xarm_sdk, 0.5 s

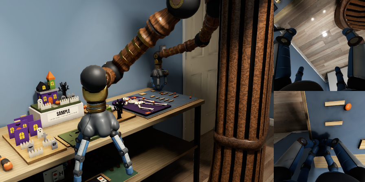R 666 -659 25, 0 0 -100, 91 42 1, 10, tips 0 -15 177, 15 0 178, 0 15 178, -15 0 178. L 217 618 127, 0 0 -100, 0 -100 0, 195, tips 0 110 179, 110 0 179, 0 -110 179, -110 0 179. Base. Camera -286 1164 559, 52 -81 -26, -85 -53 -4
right.set_servo_cartesian([666.0, -659.2, 25.1, 179.7, -0.1, 114.9])
right.set_gripper_position(44)
right.move_thumb(0.0, -14.9, 177.3)
right.move_index(14.6, -0.1, 177.8)
right.move_middle(0.0, 14.8, 177.9)
right.move_ring(-14.9, 0.1, 177.7)
left.set_servo_cartesian([216.9, 617.9, 127.1, 180.0, 0.1, 0.0])
left.set_gripper_position(850)
left.move_thumb(0.0, 109.7, 178.8)
left.move_index(109.7, 0.0, 178.8)
left.move_middle(0.0, -109.8, 178.8)
left.move_ring(-109.8, 0.0, 178.8)
base.move(0.0, 0.0, 0.0)

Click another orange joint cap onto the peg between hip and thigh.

right.set_servo_cartesian([656.7, -625.1, 65.7, 179.8, -0.2, 117.7])
right.set_gripper_position(0)
right.move_thumb(0.0, -9.5, 174.7)
right.move_index(4.6, -0.6, 172.3)
right.move_middle(0.0, 5.8, 173.1)
right.move_ring(-4.6, 0.1, 172.3)
left.set_servo_cartesian([217.2, 617.4, 127.4, 180.0, 0.1, 0.0])
base.move(0.0, -0.1, 0.0)
